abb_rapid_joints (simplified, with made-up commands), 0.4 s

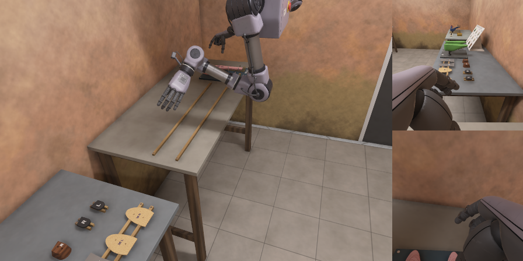R joints -41 62 116 1 -24 90, 394 -421 969, 25 32 -91, 93 -36 13, 60, tips 15 -5 125, 25 98 126, 5 43 74, -11 40 66, -27 38 59. L joints -18 -3 133 -51 -88 105, 328 399 1053, 58 21 -79, 27 -96 -5, 96, tips 15 12 123, 26 -105 124, 5 -106 125, -16 -106 122, -40 -102 103. Torso joints 639. Base. Camera -257 1285 1628, 37 -72 -58, -91 -40 -9
T_ROB_R: MoveAbsJ [-41.5,61.9,116.5,1.2,-23.9,89.5], v10, fine, tool0;
T_ROB_R: g_MoveTo 60.5;
T_ROB_R: Set_thumb [14.9,-5.0,124.8];
T_ROB_R: Set_index [25.1,97.5,125.7];
T_ROB_R: Set_middle [5.0,43.5,73.9];
T_ROB_R: Set_ring [-11.3,40.0,65.8];
T_ROB_R: Set_little [-27.1,37.7,59.5];
T_ROB_L: MoveAbsJ [-17.9,-3.5,133.4,-50.7,-87.6,105.2], v10, fine, tool0;
T_ROB_L: g_MoveTo 96.0;
T_ROB_L: Set_thumb [15.0,12.0,123.1];
T_ROB_L: Set_index [25.9,-105.4,124.4];
T_ROB_L: Set_middle [5.0,-106.2,125.3];
T_ROB_L: Set_ring [-16.1,-106.4,121.7];
T_ROB_L: Set_little [-39.7,-102.0,103.2];
Set_torso [639.2];
Set_base [0.0,0.0,0.0];

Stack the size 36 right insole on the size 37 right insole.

T_ROB_R: MoveAbsJ [-35.1,45.6,121.7,-7.1,-41.6,93.1], v200, fine, tool0;
T_ROB_R: g_MoveTo 60.3;
T_ROB_R: Set_thumb [15.3,-4.2,124.5];
T_ROB_R: Set_index [25.4,97.5,125.2];
T_ROB_R: Set_middle [5.0,43.5,74.0];
T_ROB_R: Set_ring [-11.4,40.0,65.9];
T_ROB_R: Set_little [-27.3,37.6,58.7];
Set_base [0.0,-0.1,0.0];
